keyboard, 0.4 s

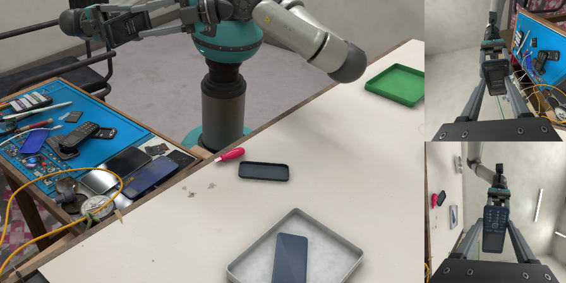R -179 310 836, 80 -20 -56, -17 -98 11, 55. L -157 299 816, -97 21 8, 20 97 -12, 43. Camera 606, 0 61 79, 100 0 0

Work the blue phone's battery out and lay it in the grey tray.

R> x10 L> a2 x5
